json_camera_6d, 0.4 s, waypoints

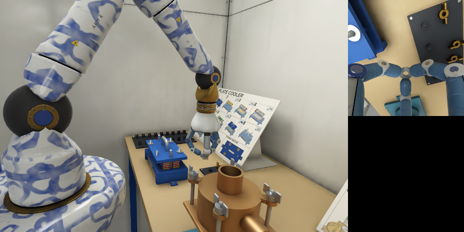R 95 130 648, -2 97 25, 87 14 -47, 16, tips 0 -16 132, 14 7 133, -14 7 133. Base. Camera 1232, 2 -97 -25
{"arm": {"position": [0.095, 0.130, 0.648], "rotation": [0.493, -0.210, 0.844, 0.870, 0.138, -0.473], "gripper": 0.016, "thumb": [0.000, -0.016, 0.132], "index": [0.014, 0.007, 0.133], "middle": [-0.014, 0.007, 0.133]}, "base": [0.000, 0.000, 0.000]}

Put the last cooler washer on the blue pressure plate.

{"arm": {"position": [-0.018, 0.092, 0.663], "rotation": [0.567, -0.193, 0.801, 0.823, 0.163, -0.544], "gripper": 0.001, "thumb": [0.000, -0.014, 0.130], "index": [0.009, 0.005, 0.129], "middle": [-0.009, 0.005, 0.129]}, "base": [0.000, 0.000, 0.000]}
